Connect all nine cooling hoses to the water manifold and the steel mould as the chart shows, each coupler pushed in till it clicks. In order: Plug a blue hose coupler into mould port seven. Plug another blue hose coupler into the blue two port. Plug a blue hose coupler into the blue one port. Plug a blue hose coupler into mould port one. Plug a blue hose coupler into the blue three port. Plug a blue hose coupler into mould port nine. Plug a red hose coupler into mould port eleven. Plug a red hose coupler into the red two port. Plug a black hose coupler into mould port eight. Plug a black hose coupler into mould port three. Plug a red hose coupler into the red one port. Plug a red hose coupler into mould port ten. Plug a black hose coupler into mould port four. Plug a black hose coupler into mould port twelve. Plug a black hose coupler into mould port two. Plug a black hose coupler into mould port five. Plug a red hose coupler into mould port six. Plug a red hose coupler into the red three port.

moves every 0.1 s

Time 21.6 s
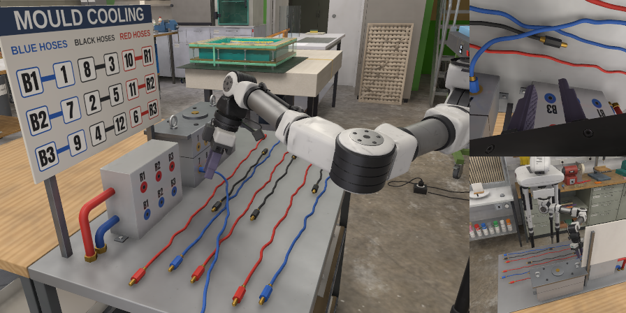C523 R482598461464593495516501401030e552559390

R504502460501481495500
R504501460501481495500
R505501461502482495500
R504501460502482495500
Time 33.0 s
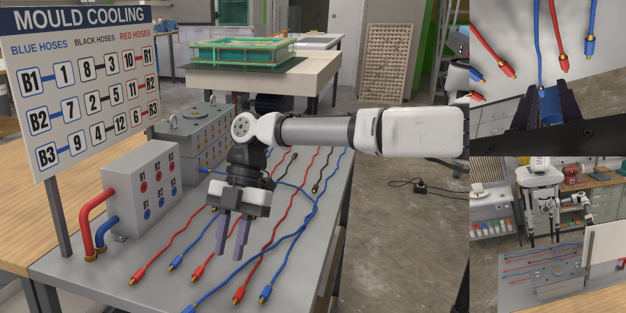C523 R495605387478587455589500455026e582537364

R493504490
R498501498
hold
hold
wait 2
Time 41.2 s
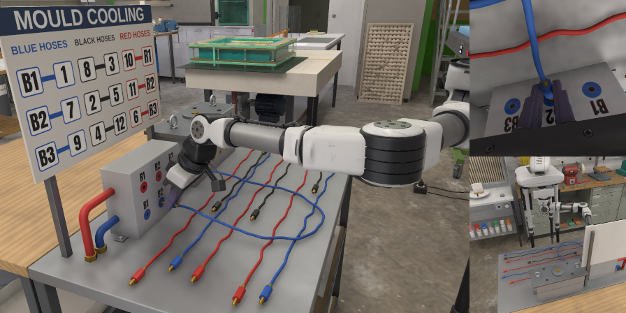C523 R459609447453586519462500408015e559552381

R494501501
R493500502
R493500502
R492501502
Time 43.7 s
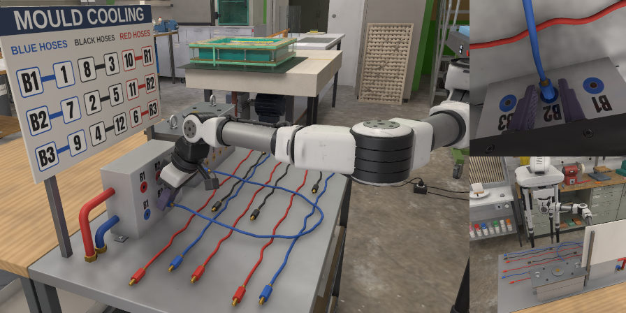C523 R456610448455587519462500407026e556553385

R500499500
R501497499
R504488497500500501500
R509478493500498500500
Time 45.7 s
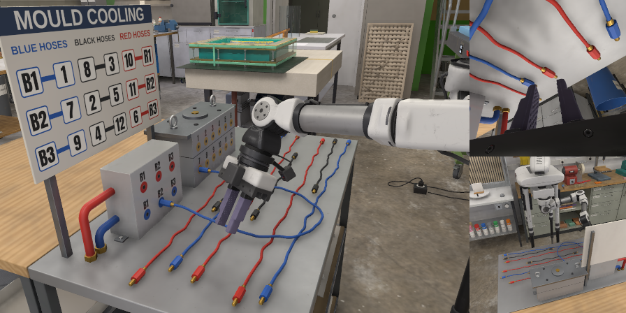C523 R496599402460587470560501420026e587536362

R526507469500480500500e516499493
R525507468500480500500e516500493
R524508469500480500500e514502494
R523509470499480499500e513502494
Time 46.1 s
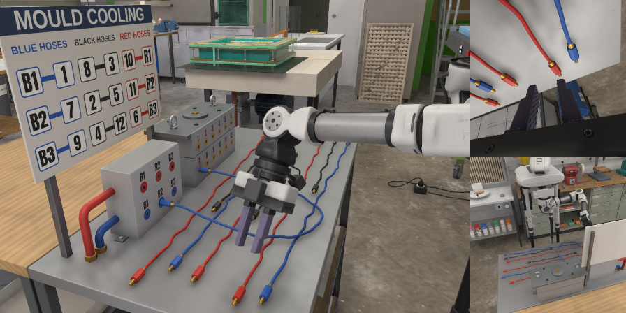C523 R506602390470587460580501440026e594536359

R521510473499482499500e511503495
R517508478500486500500e510503496
R510505487500492500500
R503502495500497500500
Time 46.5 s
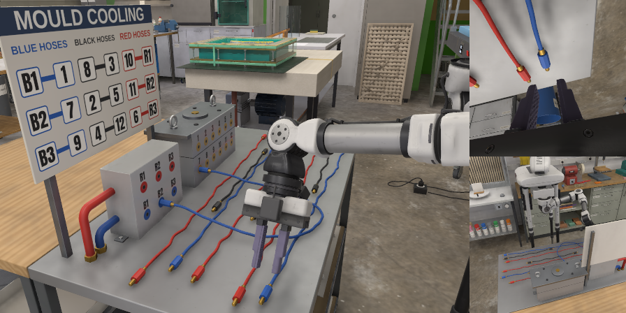C523 R512605381478587455590500457026e598537357

R500500500
hold
R500501500
R499508500
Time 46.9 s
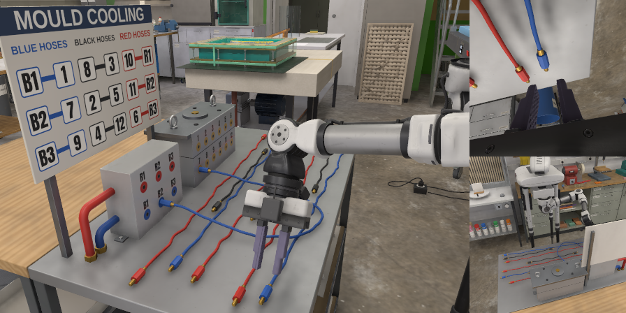C523 R512606380479587455591500458026e598537357

R499516501500501500500
R500522501
R500522501500501500500
R500519501e496509500
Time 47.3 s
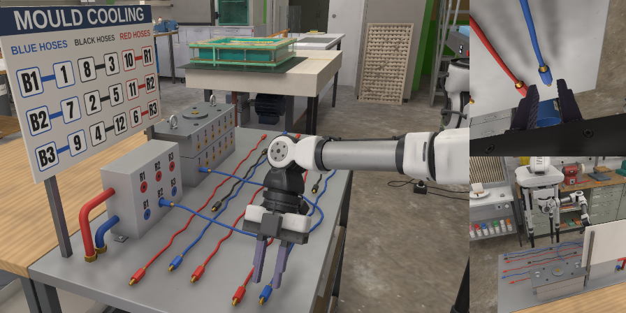C523 R512614381478587455590500457026e597542356

R500515501e496505501
R500513500
R500511500
R500507500
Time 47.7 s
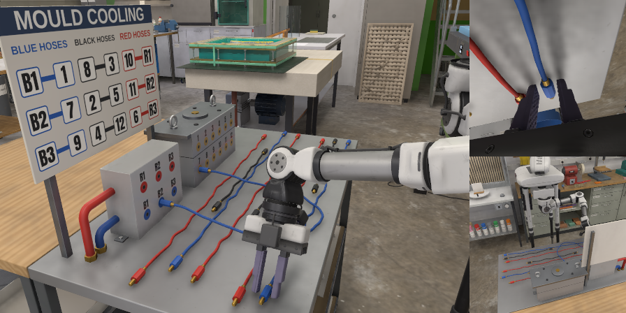C523 R512619381478587455590500457026e596544357

hold
hold
R500501500500500500474
hold
hold
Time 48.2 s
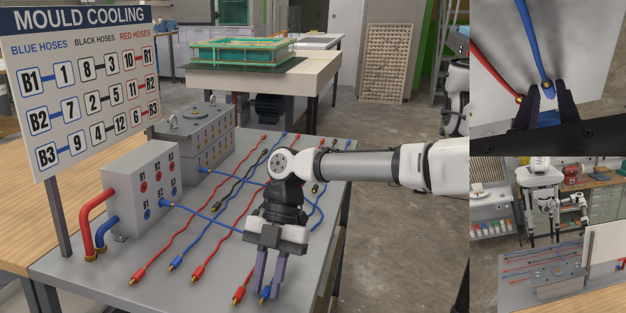C523 R512619381478586455590500457016e596544357

hold
hold
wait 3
R499489501500502500500
R497477502500505500500
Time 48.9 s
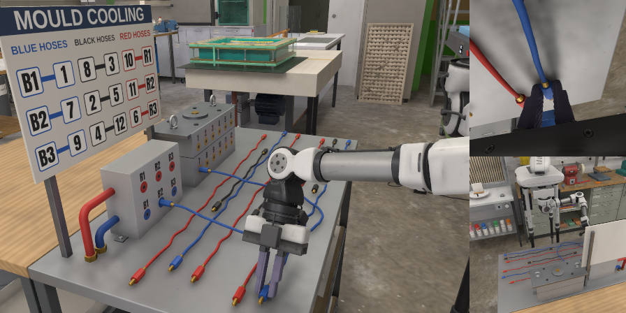C523 R512618381478587455590500456014e596544356

R492467505500511500500e506480501
R488465509500517500500e507480501
R484466512500520500500e505482502
R482468514500521500500e504485502
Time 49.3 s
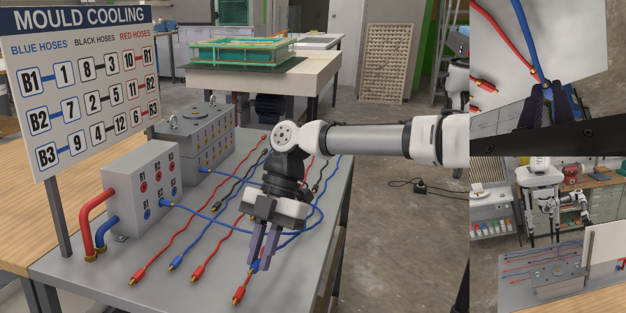C523 R508604385469586461579500438014e599536357

R479471516500521500500e500487503
R477473519500520500500e495490504
R475476522500520500500e492494504
R474479524501520500500e488498505
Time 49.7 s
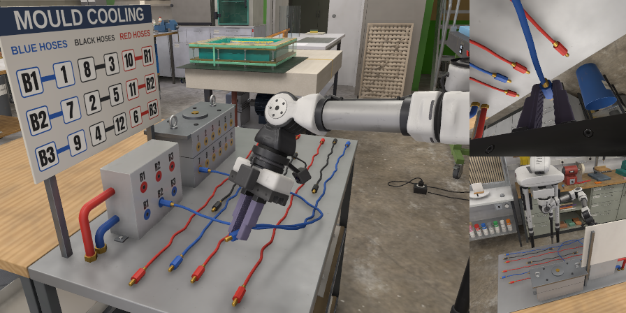C523 R499593392459586471558500418014e597532358

R473484525501521500500e484499507
R472487526500521500500
R471491527500520500500
R471494528500520500500
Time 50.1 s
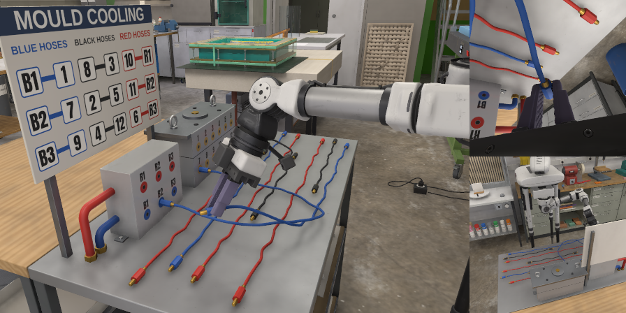C523 R488587403453587484532500405014e590533361

R471497528500520500500e478507509
R472499528500521500500e478507510
R472500529500520500500e477509511
R472501529500520500500e475511513
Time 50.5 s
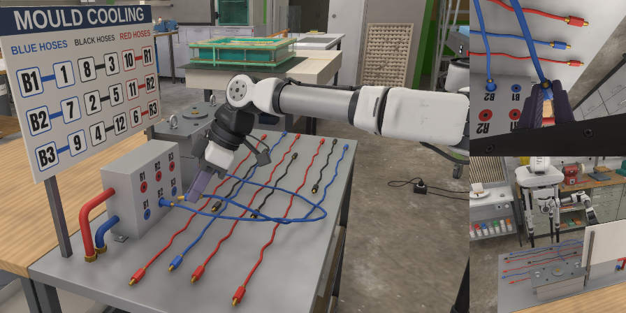C523 R476587414450587498504500400014e581536365

R472503529500520500500e475512514
R472507528500521500500e476515514
R474513526500521500500e477519514
R477520523501519500500e478522514
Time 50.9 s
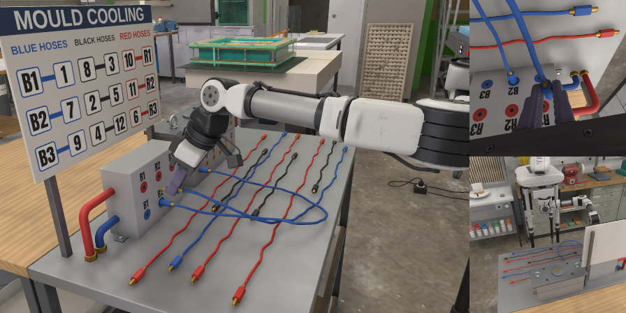C523 R466588425451587510478500402014e570542371

R481532516500513500500e484523511
R485542510500507500500e486524510
R488542506500503501500e489523508
R491534505e491518507
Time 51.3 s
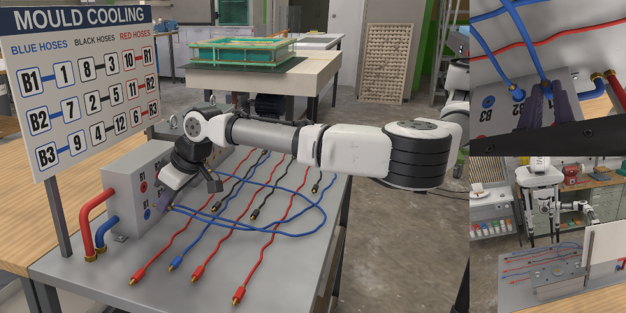C523 R458604431454587519462500407014e564551376

R495519502
R498508501500500500500
hold
hold
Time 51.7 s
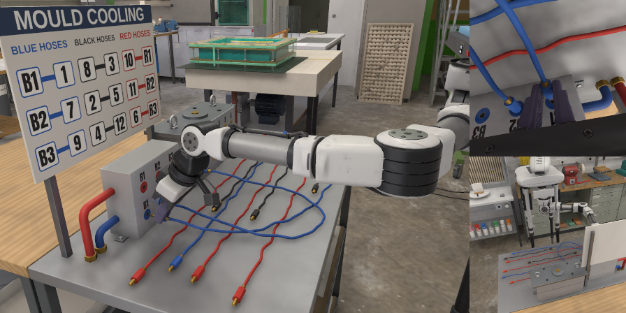C523 R457609432454586519462500407014e563554377

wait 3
R498499500
R496499500
R494499501
R494500502
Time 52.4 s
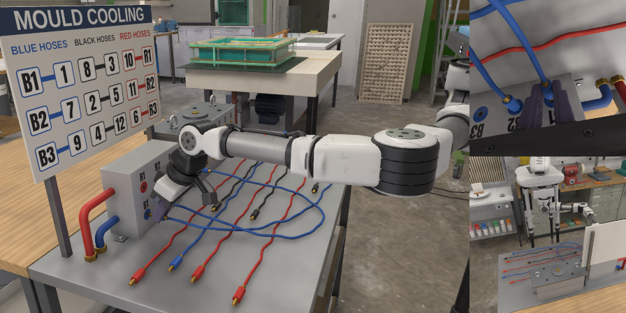C523 R455609432454587519462500407014e562554378

R494500502
R495500502
R494500502
R494500503
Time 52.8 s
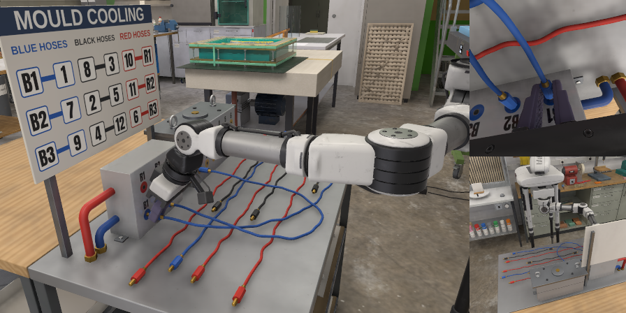C523 R453609433454587519462500407014e560555380

R493500503
R493500503
R492500503
R490500504
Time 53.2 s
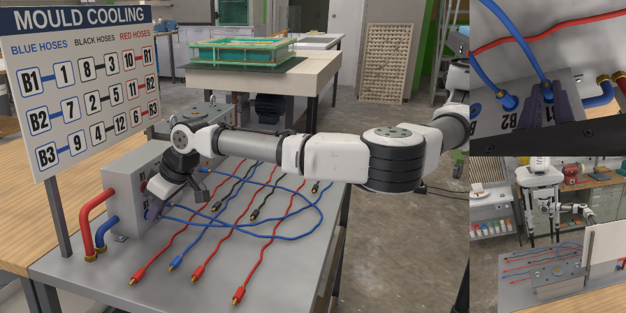C523 R452609433455587519462500407014e559555381

R490500504
R490499504
R488499505
R488500505
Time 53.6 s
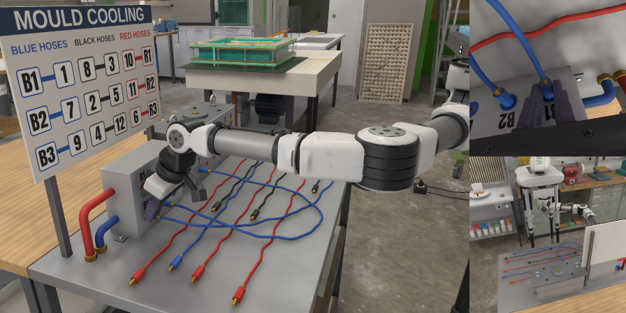C523 R450609434456588518462500407015e557555383

R499501500500500500500
R499500501501500502500
hold
hold
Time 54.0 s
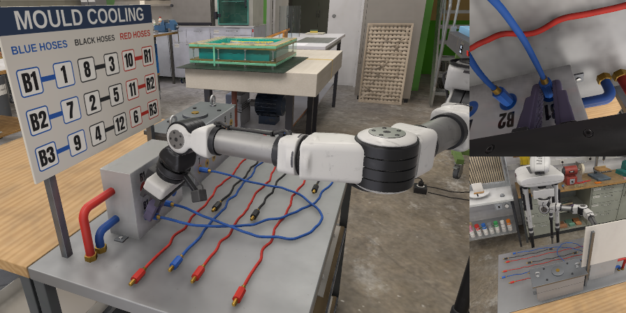C523 R450609434455587518463500407014e558555383

hold
hold
R500500500500500500500
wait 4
R500500500500500500514
R500500500500500500511
hold
hold
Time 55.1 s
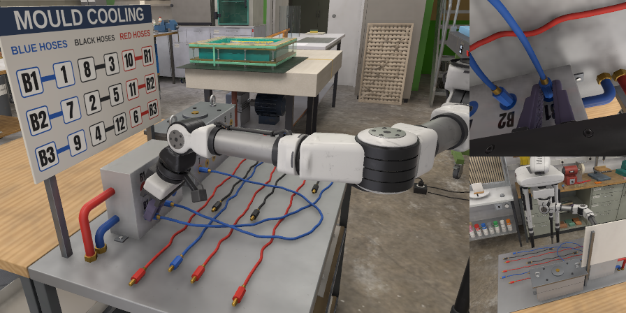C523 R450609434455587518463500407014e558555383

hold
hold
R502495500500500501500
R507484500
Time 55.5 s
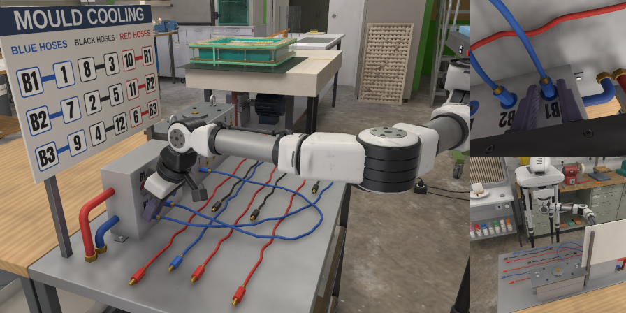C523 R451609434455587518463500407025e558555382

R516474505500503500500
R528470514500508499500
R538475524500512499500e514485486
R543486532500514499500e515489486
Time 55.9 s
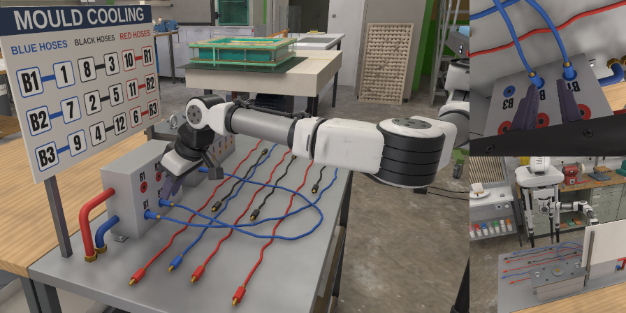C523 R463597440457587523452500412025e563550377

R545495537500515500500e513496488
R545500540501515500500e510501491
R545501540501515499500e507500494
R545501541500515499500
